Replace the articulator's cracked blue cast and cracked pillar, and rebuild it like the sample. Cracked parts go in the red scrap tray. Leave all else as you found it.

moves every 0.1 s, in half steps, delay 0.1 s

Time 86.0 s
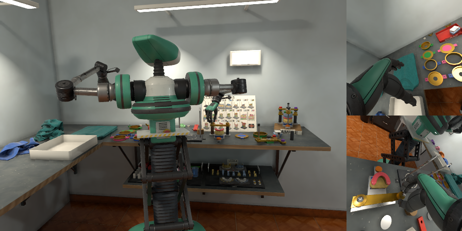C510 R570598720501600499420500440028t515526624i524568625m506569625r490542557l478541551e602531662 L385541703500600500515500401096t515512623i521394624m504394625r487393622l472396602e353525608

R502494496502624501500i499502500r500499506l501499505e526506385 Le498500499
R500496496502624501500r500500504
R497498497501622503500r500500504l500500503
R498500495501616503500
R498502495502610501500r500500502l500500502e493492411
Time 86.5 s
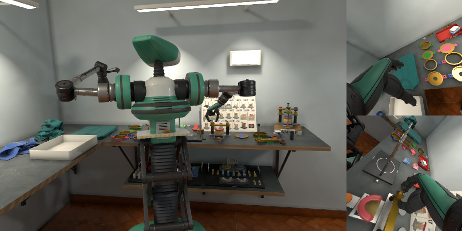C510 R571597719500600499409501541033t515523624i523571625m506571625r490541564l478539557e608532635 L385541702500600500515500401096t515512623i521394624m504394625r487393622l472396602e353525608

R497502497502600501500r500500502 Le497504501
R496502500502590501500
R496504500500582500500
R496508500500580500500e496502488
R497514501500582500500e499518502
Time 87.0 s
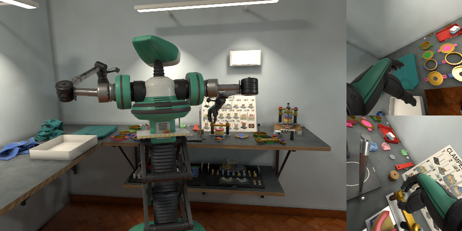C510 R570598718500600499467501594033t515523624i523571625m506571625r490540566l478539559e607529620 L385541702500600500515500401096t515512623i521394624m504394625r487393622l472396602e353525608

R498512506503566499500
R500506504503536499500
R501502503
hold
hold
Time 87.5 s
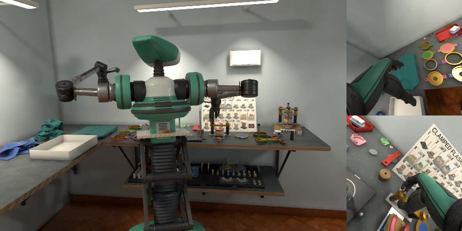C510 R569600719500600500503500600033t515523624i523571625m506571625r490540566l478539559e607531621 L385541703500600500515500401096t515512623i521394624m504394625r487393622l472396602e353525608

Rt500502500i500498500m500497500
R498500499t500504500i500493500m500495500
Rt500504500i500491500
Rt500504500i500496500m500495500
Rt500503500i500501500m500501500
R501500498500496500500t500503500m500501500
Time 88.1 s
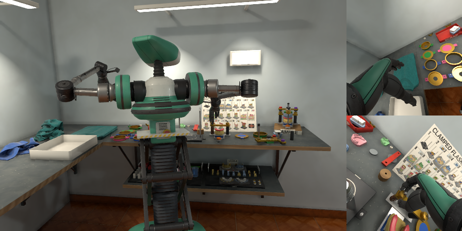C510 R569600719500600500503500600024t515527624i524565626m506566625r490540566l478539559e607531621 L385541703500600500515500401096t515512623i521394624m504394625r487393622l472396602e353525608

R502500496500478500500t500503500
R503502497498456499500t500501500i500498500m500498500
R503502499498438499500t500507498i499495499m500494498r500500498l501500499
R502500501499428502500t501513496i499490498m500491497r500500497l501500497
R504498502499424502500t502518494i499488497m499489496
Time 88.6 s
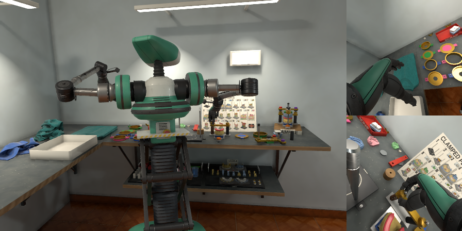C510 R570601719501600499477501597021t515531624i524567626m506567626r490540566l479539559e607529621 L385541702500600500515500401096t515512623i521394624m504394625r487393622l472396602e353525608

R502498501502418501500r500500497
R502498501502412501500t501517494i498487496m500490496r500500497l500500498
R502498501499404502500l500500498
R502496501500396500500r500500497l500501498
R500498500500390500500r500500497l500501498
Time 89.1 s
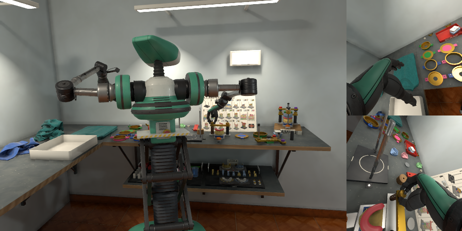C510 R570601720500600500418501558017t516533623i524566626m506564625r490540561l479540555e608530630 L385541702500600500515500401096t515512623i521394624m504394625r487393622l472396602e353525608

R500498500500388500500
R499498502500388500500i498488497r500501497l500501498
R499498502500388500500
R500498500500388500500
R500498500501390498500m499491497r499501499l500501499e472500584
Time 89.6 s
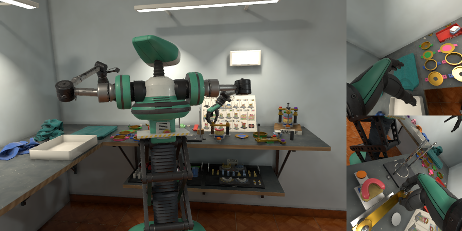C510 R570601720500600500406500466017t515533623i524566626m506564625r491541557l478541552e605532654 L385541703500600500515500401096t515512623i521394624m504394625r487393622l472396602e353525608

R498498499501390498500
R498498499501390498500
R499498497498400499500r500502499e476496548
R500498496498416499500
R502498496501446498500
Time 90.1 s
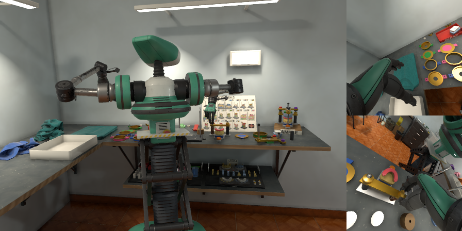C510 R570600721500600500473500404017t515532624i523565626m505563625r490542556l478542551e598532671 L385541703500600500515500401096t515512623i521394624m504394625r487393622l472396602e353525608

R502498496500476500500
R501498498500494500500
R501500498
hold
Rt501513496i499493498m500495498
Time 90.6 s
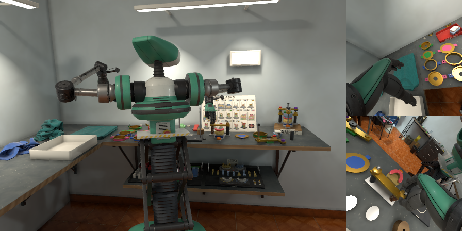C510 R570600720500600500498500400017t515532624i523564626m505563625r490543556l478542551e597531673 L385541703500600500515500401096t515512623i521394624m504394625r487393622l472396602e353526608

R501498498500504500500t500504499i500498499m500499499
R501498498500510500500t500499500i500501500m500501500
R501496498500534500500t500499500i500502500m500501500
R501494498500564500500t500499500i500502500m500502500
R503490499502594501500t501499500i500503500m500503500
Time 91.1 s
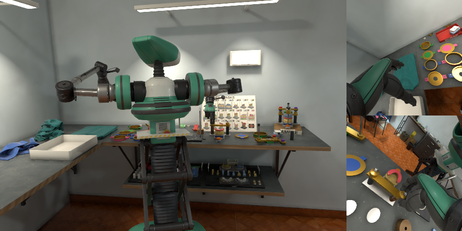C510 R570600720500600500483500401021t514529624i523566626m505564625r490543556l478542551e597532672 L385541703500600500515500401096t515512623i521394624m504394625r487393622l472396602e353526608

R503488497502612501500t501495500i500505500m500506500r500499502l500499501e530494439
R503486497499622502500t501494500r500498504l500498503
R502486496499624502500t500495500m501503500r500496505l501498506
R502494496499626502500m501501500r500498506l501499503
R502494496502626501500r500500504l501498503
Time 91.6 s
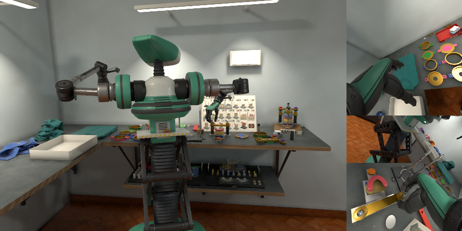C510 R570597720501600499409500459033t515523624i523571626m506570625r490540560l478540555e604531657 L385541702500600500515500401096t515512623i521394624m504394625r487393622l472396602e353525608

R500496496502624501500r500501503l501499503e517504379
R500498496502622501500r500500502
R497500497501618503500r500500502l500500502e499502398
R496498498502612501500r500500502
R496500498502600501500l500500501
